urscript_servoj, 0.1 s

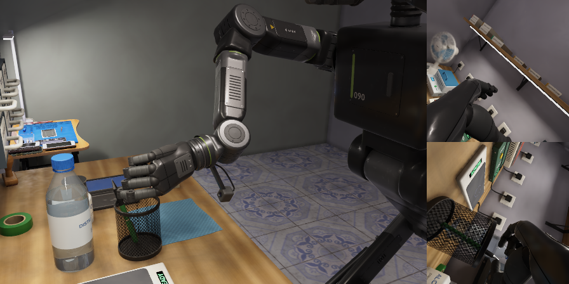R joints 109 -6 -139 76 -164 58 -127, 691 26 130, 85 -48 -23, 50 87 3, 14, tips 17 27 106, 18 67 108, 6 44 74, -10 40 66, -21 39 59. L joints 108 52 -64 132 32 -101 150, 496 210 477, 90 -40 -17, -41 -90 -10, 96, tips 15 12 123, 21 -106 124, 4 -106 125, -13 -107 122, -28 -104 102. Torso joints 239. Camera 797 669 433, -39 -86 -33, -91 41 1
servoj([1.9074, -0.1114, -2.4221, 1.3294, -2.8615, 1.0130, -2.2098]) # right
rq_move(218) # right
set_thumb([0.017, 0.027, 0.106]) # right
set_index([0.018, 0.067, 0.108]) # right
set_middle([0.006, 0.044, 0.074]) # right
set_ring([-0.010, 0.040, 0.066]) # right
set_little([-0.021, 0.039, 0.059]) # right
servoj([1.8863, 0.9135, -1.1165, 2.3053, 0.5599, -1.7701, 2.6178]) # left
rq_move(0) # left
set_thumb([0.015, 0.012, 0.123]) # left
set_index([0.021, -0.106, 0.124]) # left
set_middle([0.004, -0.106, 0.125]) # left
set_ring([-0.013, -0.107, 0.122]) # left
set_little([-0.028, -0.104, 0.102]) # left
set_torso([0.239])

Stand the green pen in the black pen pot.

servoj([1.9470, -0.0428, -2.3073, 1.4535, -2.8512, 1.0889, -2.3125]) # right
rq_move(217) # right
set_thumb([0.017, 0.026, 0.107]) # right
set_ring([-0.010, 0.040, 0.065]) # right
set_little([-0.021, 0.039, 0.060]) # right
servoj([1.8841, 0.9136, -1.1183, 2.3067, 0.5579, -1.7701, 2.6195]) # left
